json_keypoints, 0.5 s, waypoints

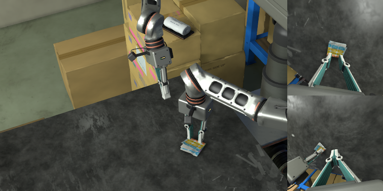R 570 54 121, -1 38 -93, 3 -93 -38, 0. L 528 209 38, 0 0 -100, 60 -80 0, 28. Camera 988 1147 1227, -21 -70 -69, -93 36 -8
{"right": {"points": [570.9, 9.1, 232.4, 569.4, 63.6, 125.1, 570.0, 45.0, 117.5]}, "left": {"points": [528.4, 209.0, 158.0, 542.6, 189.8, 38.0, 513.7, 228.3, 38.0]}}

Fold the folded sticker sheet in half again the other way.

{"right": {"points": [571.3, 8.7, 232.1, 570.0, 63.3, 124.7, 570.6, 44.5, 117.1]}, "left": {"points": [527.7, 208.2, 176.4, 541.7, 189.0, 56.3, 512.9, 227.6, 56.4]}}
